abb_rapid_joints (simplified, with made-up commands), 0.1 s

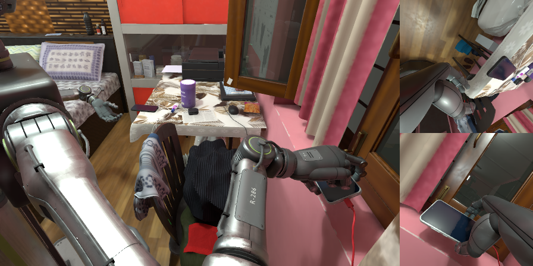R joints -1 83 124 10 -74 83, 578 -663 1001, 49 -37 -79, 60 -51 61, 72, tips 18 11 148, 28 101 149, 7 100 149, -12 51 67, -26 50 60. L joints -9 61 90 124 -68 85, 470 474 786, 32 -93 15, -14 11 98, 37, tips 18 -28 148, 25 -84 149, 5 -83 149, -15 -84 144, -33 -86 130. Torso joints 623. Camera 72 -736 1400, 55 63 -55, 75 -66 0
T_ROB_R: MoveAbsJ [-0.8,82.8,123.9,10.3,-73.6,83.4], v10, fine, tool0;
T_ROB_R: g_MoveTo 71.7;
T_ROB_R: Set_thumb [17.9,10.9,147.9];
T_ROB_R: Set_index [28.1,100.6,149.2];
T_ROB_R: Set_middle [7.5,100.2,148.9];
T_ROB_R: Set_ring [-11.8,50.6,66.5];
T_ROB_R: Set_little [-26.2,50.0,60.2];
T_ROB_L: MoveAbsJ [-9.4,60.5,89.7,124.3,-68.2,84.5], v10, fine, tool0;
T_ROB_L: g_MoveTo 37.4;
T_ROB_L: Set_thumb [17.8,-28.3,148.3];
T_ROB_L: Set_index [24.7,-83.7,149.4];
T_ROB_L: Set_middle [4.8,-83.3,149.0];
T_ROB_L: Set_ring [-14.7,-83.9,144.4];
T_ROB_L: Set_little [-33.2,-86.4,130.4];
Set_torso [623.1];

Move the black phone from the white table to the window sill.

T_ROB_R: MoveAbsJ [2.5,87.8,119.5,28.5,-74.5,78.5], v800, fine, tool0;
T_ROB_R: g_MoveTo 57.0;
T_ROB_R: Set_thumb [21.5,50.5,140.8];
T_ROB_R: Set_index [27.0,80.9,147.3];
T_ROB_R: Set_middle [6.9,81.3,144.9];
T_ROB_R: Set_ring [-12.1,50.0,66.7];
T_ROB_R: Set_little [-25.7,50.0,60.1];
T_ROB_L: MoveAbsJ [-8.8,60.8,86.3,122.7,-62.2,87.3], v300, fine, tool0;
T_ROB_L: g_MoveTo 37.2;
T_ROB_L: Set_thumb [18.1,-28.2,148.3];
T_ROB_L: Set_index [24.7,-83.0,149.4];
T_ROB_L: Set_middle [4.8,-83.2,149.0];
T_ROB_L: Set_little [-33.1,-86.6,130.4];
